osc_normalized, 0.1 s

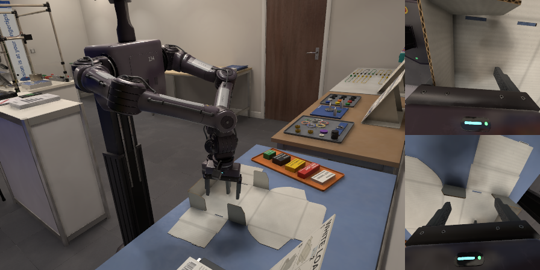R 534 -130 121, -10 7 -99, -94 -33 7, 94. L 418 30 13, 3 0 -100, 100 0 3, 94. Base. Camera 930 -828 675, -51 77 -38, 85 53 -7

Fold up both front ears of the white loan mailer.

[0.070, 0.025, -0.024, -0.032, -0.029, -0.151, -0.70, 0.000, 0.000, 0.000, 0.000, 0.000, 0.000, -0.72, 0.000, 0.000, 0.000]
